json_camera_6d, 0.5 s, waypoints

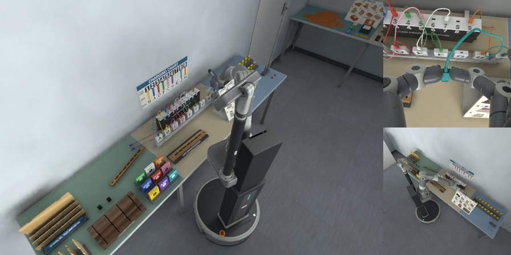R 124 -307 1687, -45 19 87, 65 -60 47, 8, tips 0 -18 159, 30 96 175, 0 13 161, -30 98 175. Base. Camera 1442, 0 -65 -76
{"arm": {"position": [0.124, -0.307, 1.687], "rotation": [-0.614, -0.776, -0.147, 0.647, -0.601, 0.469], "gripper": 0.008, "thumb": [0.000, -0.018, 0.159], "index": [0.030, 0.096, 0.175], "middle": [0.000, 0.013, 0.161], "ring": [-0.030, 0.098, 0.175]}, "base": [0.000, 0.000, 0.000]}

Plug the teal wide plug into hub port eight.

{"arm": {"position": [0.103, -0.389, 1.785], "rotation": [-0.605, -0.770, -0.203, 0.629, -0.619, 0.471], "gripper": 0.000, "thumb": [0.000, -0.003, 0.149], "index": [0.030, 0.095, 0.176], "middle": [0.000, -0.009, 0.147], "ring": [-0.030, 0.095, 0.176]}, "base": [0.000, 0.000, 0.000]}
